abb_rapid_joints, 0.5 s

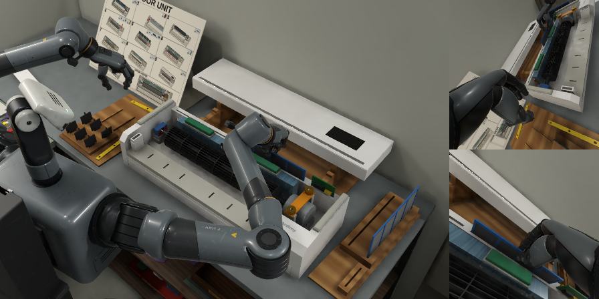R joints 36 87 -34 125 55 -66 62, 586 -305 160, 9 0 -100, 99 -14 9, 0, tips 17 38 124, 24 53 125, 6 54 124, -14 43 56. L joints 54 93 -30 124 108 -65 1, 514 209 256, 3 0 -100, -66 75 -2, 35, tips 17 -21 124, 26 -73 125, 6 -73 124, -13 -41 66. Torso joints 554. Base. Camera -378 -718 1165, 62 37 -69, 51 -86 0
T_ROB_R: MoveAbsJ [36.3,87.2,-33.7,124.6,55.2,-66.4,62.5], vmax, fine, tool0;
T_ROB_R: g_MoveTo 0.0;
T_ROB_R: Set_thumb [16.9,37.8,123.6];
T_ROB_R: Set_index [24.0,53.5,125.2];
T_ROB_R: Set_middle [5.6,53.7,124.4];
T_ROB_R: Set_ring [-13.6,43.2,56.0];
T_ROB_L: MoveAbsJ [54.3,92.9,-29.5,124.3,107.8,-64.7,1.1], vmax, fine, tool0;
T_ROB_L: g_MoveTo 35.3;
T_ROB_L: Set_thumb [16.7,-20.7,124.1];
T_ROB_L: Set_index [25.9,-72.6,124.8];
T_ROB_L: Set_middle [5.6,-72.6,124.4];
T_ROB_L: Set_ring [-13.1,-40.5,66.5];
Set_torso [553.8];
Set_base [0.0,0.0,0.0];

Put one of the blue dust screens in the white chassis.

T_ROB_R: MoveAbsJ [36.2,87.2,-33.8,124.7,55.1,-66.4,62.5], vmax, fine, tool0;
T_ROB_R: g_MoveTo 9.7;
T_ROB_R: Set_thumb [16.7,30.3,123.8];
T_ROB_R: Set_index [24.7,61.5,125.3];
T_ROB_R: Set_middle [5.6,60.7,124.5];
T_ROB_R: Set_ring [-13.5,42.2,58.0];
T_ROB_L: MoveAbsJ [54.3,93.0,-29.5,124.3,107.9,-64.7,1.1], vmax, fine, tool0;
T_ROB_L: g_MoveTo 35.6;
T_ROB_L: Set_thumb [17.2,-20.7,123.6];
T_ROB_L: Set_index [26.3,-72.8,124.9];
T_ROB_L: Set_middle [5.6,-73.4,124.2];
T_ROB_L: Set_ring [-13.2,-40.5,66.6];
